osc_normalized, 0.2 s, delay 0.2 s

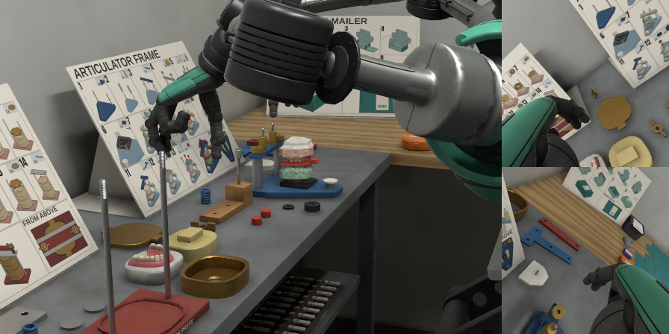R 528 -308 159, 1 -1 -100, 1 -100 1, 93, tips 15 -7 124, 24 101 126, 6 101 125, -10 40 66, -22 39 59. L 524 114 174, 1 0 -100, -100 1 -1, 73, tips 15 -3 125, 24 -91 126, 6 -91 125, -10 -40 66, -22 -39 60. Base. Camera -30 1198 479, 37 -89 -27, -92 -38 -1

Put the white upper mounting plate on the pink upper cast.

[0.143, -0.151, -0.178, 0.000, 0.000, 0.000, -0.94, 0.000, 0.000, 0.000, 0.000, 0.000, 0.000, 0.000, 0.000, 0.000, 0.000, 0.000, 0.000, 0.000, 0.000, 0.000, 0.000, 0.000, 0.000, 0.000, 0.000, 0.000, -0.53, 0.000, 0.000, 0.000, 0.000, 0.000, 0.000, 0.000, 0.000, 0.000, 0.000, 0.000, 0.000, 0.000, 0.000, 0.000, 0.000, 0.000, 0.000]
